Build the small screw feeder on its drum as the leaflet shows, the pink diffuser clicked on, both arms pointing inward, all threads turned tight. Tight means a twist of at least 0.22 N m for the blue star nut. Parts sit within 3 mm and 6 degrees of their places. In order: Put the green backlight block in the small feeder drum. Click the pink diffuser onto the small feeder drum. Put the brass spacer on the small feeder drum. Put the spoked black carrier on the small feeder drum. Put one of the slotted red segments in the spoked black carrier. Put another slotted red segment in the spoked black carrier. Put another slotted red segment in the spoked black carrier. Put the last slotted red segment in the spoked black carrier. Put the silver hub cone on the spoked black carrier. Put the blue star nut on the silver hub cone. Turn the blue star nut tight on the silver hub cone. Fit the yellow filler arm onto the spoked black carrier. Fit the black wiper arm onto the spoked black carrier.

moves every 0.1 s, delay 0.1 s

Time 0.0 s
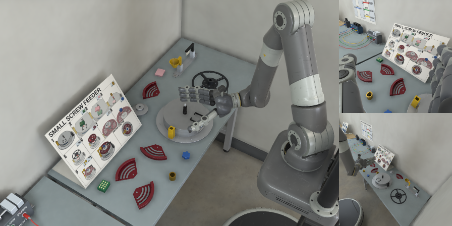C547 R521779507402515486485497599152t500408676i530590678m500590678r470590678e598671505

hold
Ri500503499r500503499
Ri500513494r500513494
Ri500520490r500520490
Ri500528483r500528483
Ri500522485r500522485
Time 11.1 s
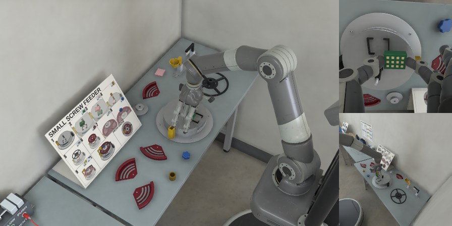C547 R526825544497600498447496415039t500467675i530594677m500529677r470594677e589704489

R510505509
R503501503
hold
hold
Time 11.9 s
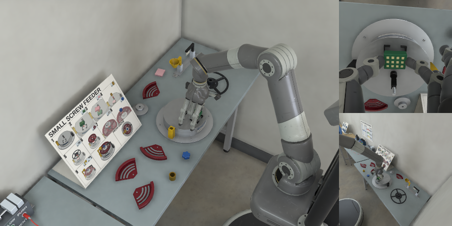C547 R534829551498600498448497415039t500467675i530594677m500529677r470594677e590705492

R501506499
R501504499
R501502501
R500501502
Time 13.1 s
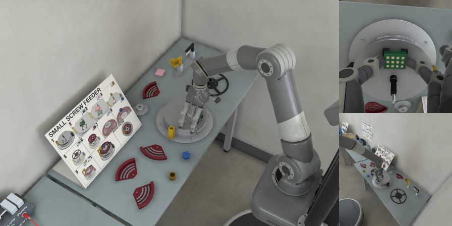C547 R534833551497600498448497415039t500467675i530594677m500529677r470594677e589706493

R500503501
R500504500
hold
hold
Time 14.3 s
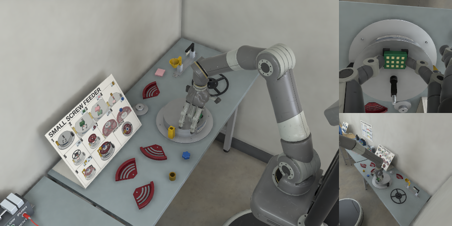C547 R534834551497600498448497415040t500467675i530594677m500530677r470594677e589706493

Rt500497500m500502500
Rt500496500m500503500
Rm500503500
R500501500t500497500m500503500
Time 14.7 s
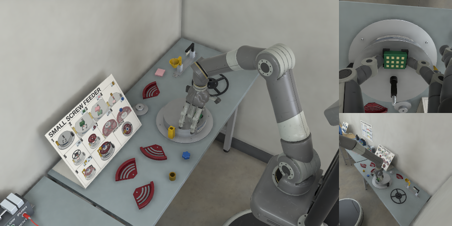C547 R534834551497600498448497415047t500463675i530594677m500533678r470594677e589706493

Rt500499500
hold
hold
Rt500501500
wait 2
R499499500
R499490497500502500500
R499478492500505500500t500502500i500528482m500498500r500528483
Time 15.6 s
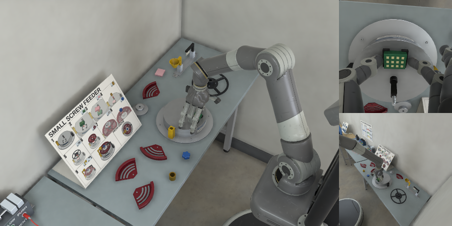C547 R534834551497600498447497415050t500462675i530594677m500535678r470594677e589706493

R496472476500513500500t500504500i500530480m500496500r500530480
R492472459500521500500m500496500
R490477449500526500500t500504500m500496500
R489481444499528500500t500503500i500503498m500494499r500503498
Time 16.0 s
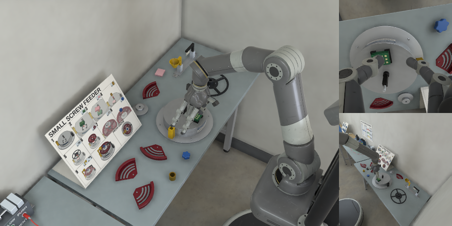C547 R532823540497600499432497427044t500465675i530621660m500532678r470621660e592700482

R489485443499528499500t500500501i500502499m500499500r500502499
R489487443498528499500t500503500i500499501m500494499r500499501
R490487443497527500500t500501501i500499500m500501501r500499500
R490487443497527500500t500501500
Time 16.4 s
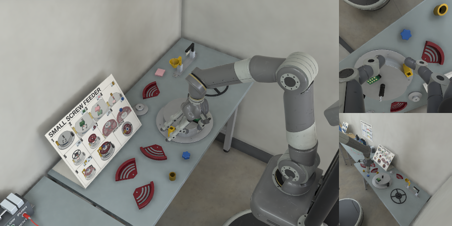C547 R526815512497600500405497468037t500467676i530624658m500527677r470624658e598694467

R489488442497526499500i500501499r500501499
R488488443496525499500
R489488443495524500500i500501500m500501500r500501500
R490488443495524501500
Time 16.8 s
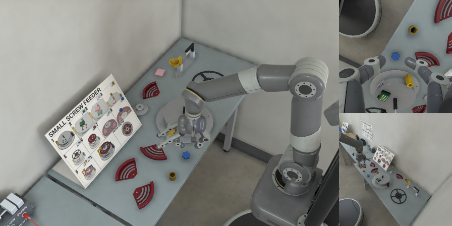C547 R522810486497600497400497508038t500468676i530625657m500529678r470625657e604692457

R490488443495524501500
R489488443495525502500
R489488443496525502500
R489488443496525502500
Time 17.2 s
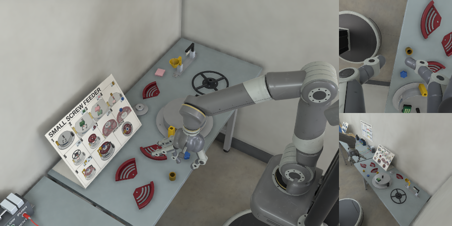C547 R517804460492599493411496545039t500468676i530625657m500530678r470625657e609691452

R489488443496526503500
R490489444496526503500
R491491453497522503500
R493494465498516502500
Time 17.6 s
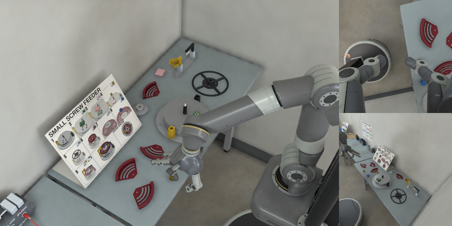C547 R513800437487599493432496574039t500468676i530625657m500530678r470625657e612691448

R496497481498509501500
R499499494
hold
R500500500500500500500
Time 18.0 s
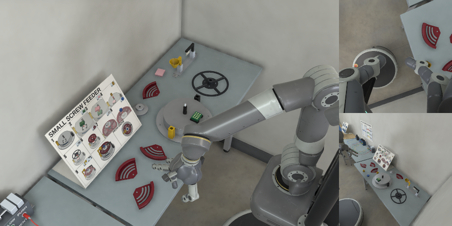C547 R511798427484598494445496583039t500468676i530625657m500530678r470625657e612691447

hold
hold
hold
B500500497
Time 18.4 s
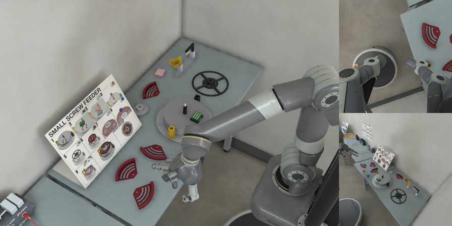C547 R511798427484599494445496584039t500468676i530625657m500530678r470625657e612691447

B500500490
B500500481
B500500472
R500500501 B500500464
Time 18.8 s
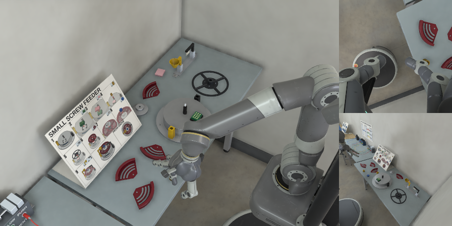C547 R511798432484599494449496586039t500468676i530625657m500530678r470625657e612691448

B500500457
R500500501 B500500451
B500500444
R500499501 B500500438
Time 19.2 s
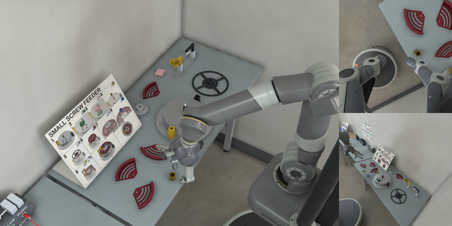C547 R510798450483599497461496592039t500468676i530625657m500530678r470625657e613691451

B500500434
B500500429
B500500426
R501500501500501500500 B500500423
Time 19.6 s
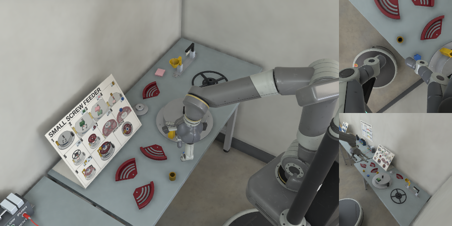C547 R515798476483599500482496598039t500468676i530625657m500530678r470625657e615691454

B500500421
R500500500 B500500420
B500500420
R500500500 B500500421
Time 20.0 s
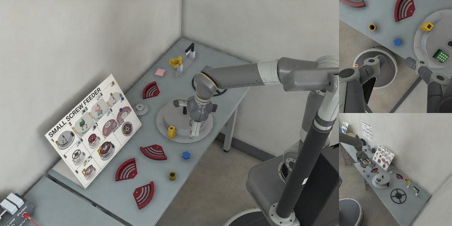C547 R527798503484599505507496600039t500468676i530625657m500530678r470625657e618691458

B500500423
B500500426
B500500429
B500500433
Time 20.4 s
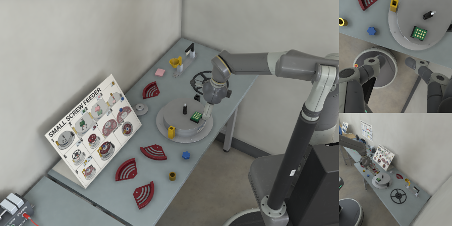C547 R544798526485599508530497595039t500468676i530625657m500530678r470625657e622691461

B500500439
B500500445
B500500451
R499500499 B500500458
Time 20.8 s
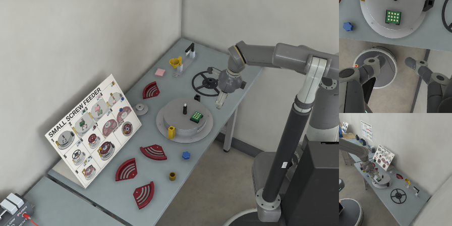C547 R561798541487599511548497588039t500468676i530625657m500530678r470625657e626691462

B500500466
B500500474
B500500482
B500500490
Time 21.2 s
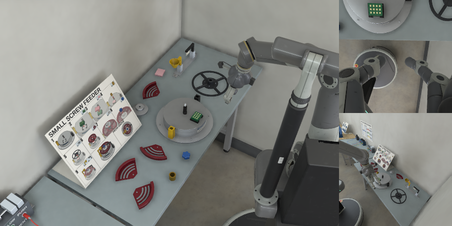C547 R570798547488599512555497583039t500468676i530625657m500530678r470625657e628691463

R499500499500499500500 B502500497
B509500500
R500500501 B520500501
B531500501
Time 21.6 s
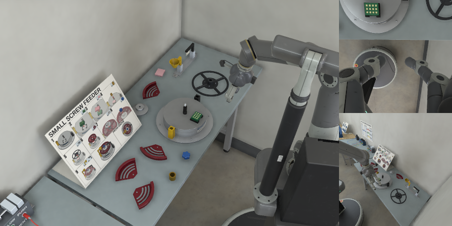C547 R572798550488598513556496583039t500468676i530625657m500530678r470625657e629691464

B540500501
B548500501
B555500501
B560500501
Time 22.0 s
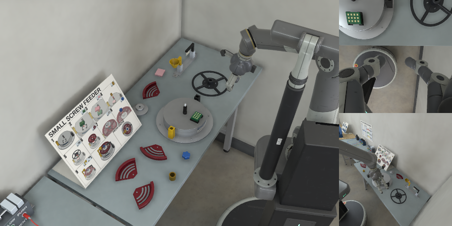C547 R575798569488598513556496583039t500468676i530625657m500530678r470625657e631691481

B563500501
B564500501
B564500501
B561500501
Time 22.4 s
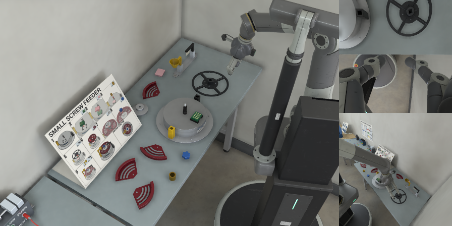C547 R578798594488599512556496583039t500468676i530625657m500530678r470625657e635691509

B556500501
B550500500
B541500500
B532500500
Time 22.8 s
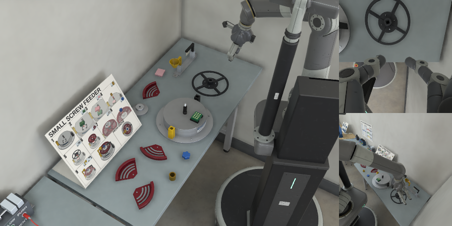C547 R582798622488599512556497583039t500468676i530625657m500530678r470625657e639691534

B522500500
B511500500
B503500503
R500499498 B500500509
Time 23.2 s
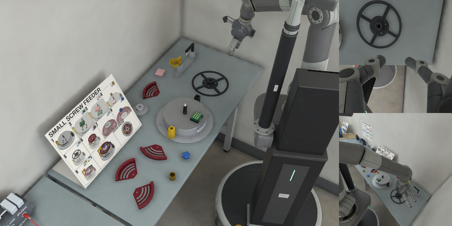C547 R583798630488599512556497583039t500468676i530625657m500530678r470625657e640691544

B499500517
B499500526
R499500499 B500500535
B500500543
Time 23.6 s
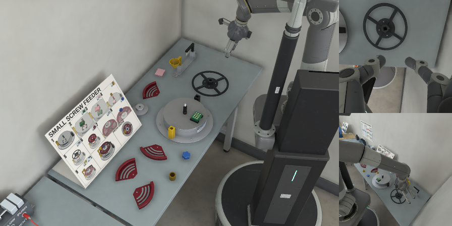C547 R576798625487599511550497586039t500468676i530625657m500530678r470625657e639691544

B500500550
B500500556
B500500562
B500500567
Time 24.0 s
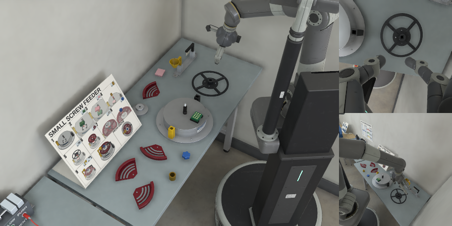C547 R561798613485599509535497593039t500468676i530625657m500530678r470625657e636691543

B500500571
B500500575
R500500499 B500500577
B500500579
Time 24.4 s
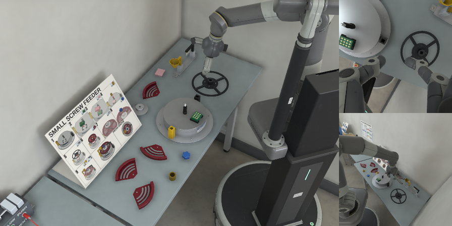C547 R543798592484599506513497599039t500468676i530625657m500530678r470625657e632691541

B500500580
B500500579
B500500578
B500500576
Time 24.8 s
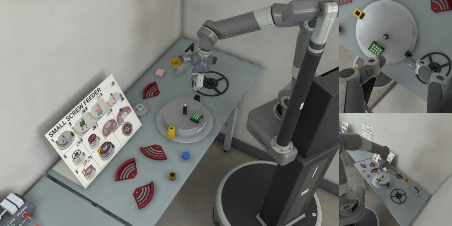C547 R529798565483599502489496599039t500468676i530625657m500530678r470625657e628691538

B500500572
B500500568
B500500563
B500500557
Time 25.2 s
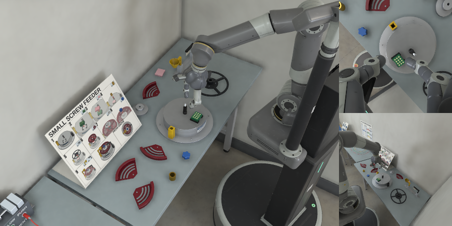C547 R523798538483599498467496594039t500468676i530625657m500530678r470625657e626691534

B500500551
R500500501 B500500544
B500500536
B500500528
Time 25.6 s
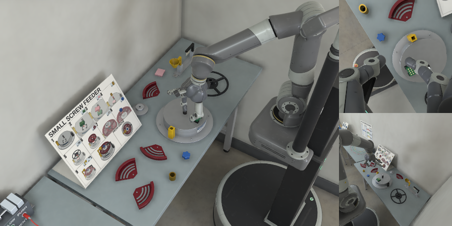C547 R522798520484599495453496588039t500468676i530625657m500530678r470625657e624691531

R500499501 B500500519
B500500511
R500500501
hold
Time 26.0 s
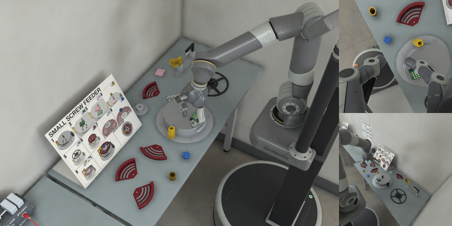C547 R522798514484599494449496586039t500468676i530625657m500530678r470625657e624691530

hold
R498502513500503500500 B500500500
R495505528500505501500
R492508543499507502500
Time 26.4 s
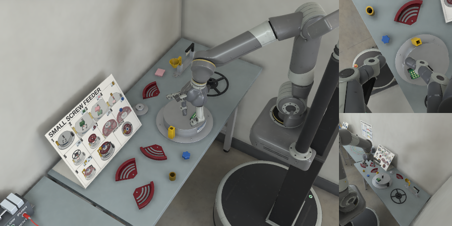C547 R522798516484599495450496587039t500468676i530625657m500530678r470625657e623691530

R490510552499510502500
R488510556499511501500
R486509556500511501500
R485509556500510501500
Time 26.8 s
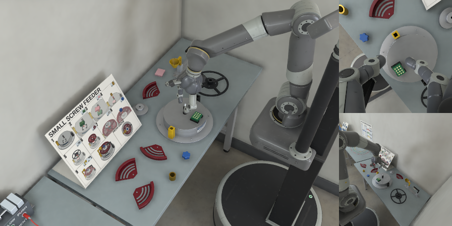C547 R517803541481598496465497593039t500468676i530625657m500530678r470625657e619691534

R484509555500510502500
R483510555501510501500
R483509555501510501500
R482509555501510501500
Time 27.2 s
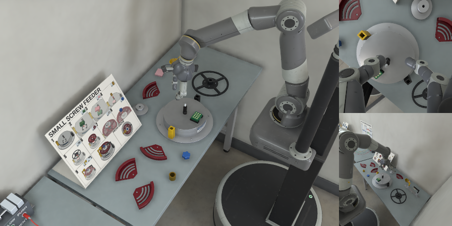C547 R509807566479598499479497598039t500468676i530625657m500530678r470625657e609694542

R482510554501510501500
R482511554501510501500
R482511554501510501500
R483512555500510501500
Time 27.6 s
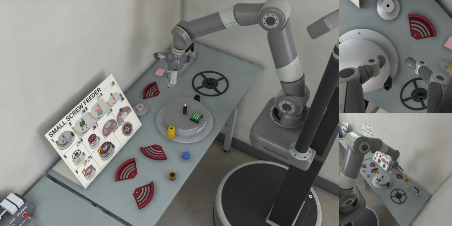C547 R501812590479598502495497600039t500468676i530625657m500530678r470625657e597699552

R485513555500510501500
R486515555501510502500
R487516553501510502500
R490518554501510502500
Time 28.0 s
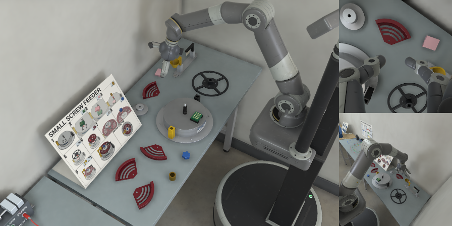C547 R494818615479598505510497599039t500468676i530625657m500530678r470625657e586708564

R491520553501510502500
R492522552502510503500
R494524548502510503500
R496524535501507502500
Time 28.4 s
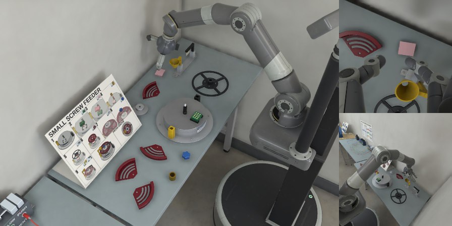C547 R491826637478597508523497597039t500468676i530625657m500530678r470625657e578719575

R497521522501504502500
R498511509
R499503501501501501500
hold
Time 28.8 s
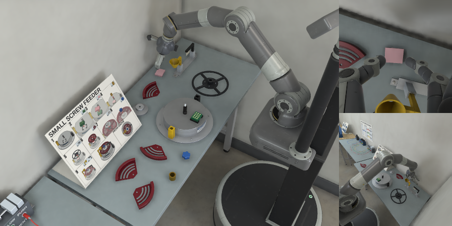C547 R489835648477597511531497595039t500468676i530625657m500530678r470625657e574727582

hold
hold
R500499500
R500504500500500499500
R500514501499501496500
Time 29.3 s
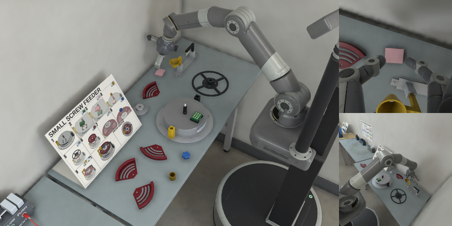C547 R489835648476596511531497595039t500468676i530625657m500530678r470625657e574727582

R500522501498502495500
R500526501498501495500
R501522501499501496500
R500515500
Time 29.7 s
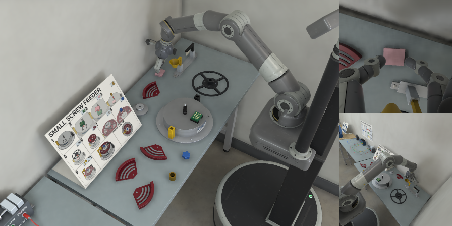C547 R489844648483598509533497594039t500468676i530625657m500530678r470625657e569733583

R500508500
hold
hold
R501502500
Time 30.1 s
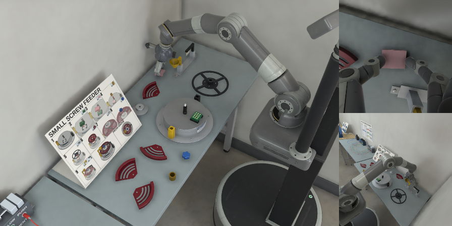C547 R490848648484598509533497594039t500468676i530625657m500530678r470625657e567736584

R501503500t500504500m500495500
hold
Rt500504500
Ri500499501m500494498r500499501
Rt500508498i500496504m500487496r500496504
Rt500513497i500492507m500482494r500492507
